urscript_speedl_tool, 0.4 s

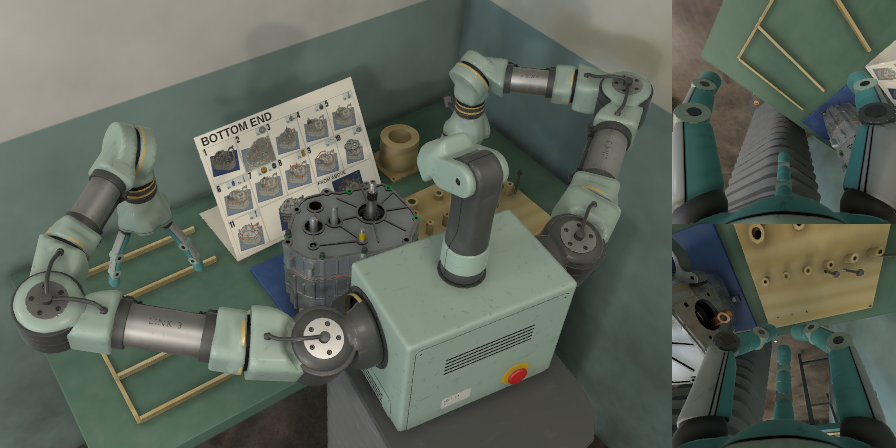R 277 1075 1264, 2 100 0, 98 -2 -18, 20, tips 0 -18 147, 16 9 146, -16 9 146. L -315 983 917, 0 100 1, -24 0 97, 142, tips 0 82 146, 71 -41 147, -71 -41 147. Base. Camera 1295, 0 70 71, 100 0 0

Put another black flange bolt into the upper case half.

speedl(in_tool([0.162, 0.107, 0.102, 0.04, -0.01, 0.00]), a=5) # right
rq_move(219) # right
set_thumb([0.000, 0.000, 0.000]) # right
set_index([0.000, 0.000, 0.000]) # right
set_middle([0.000, 0.000, 0.000]) # right
speedl(in_tool([-0.001, 0.000, 0.000, 0.00, 0.00, 0.00]), a=5) # left
rq_move(0) # left
set_thumb([0.000, 0.000, 0.000]) # left
set_index([0.000, 0.000, 0.000]) # left
set_middle([0.000, 0.000, 0.000]) # left
set_base([0.000, 0.000, 0.000])
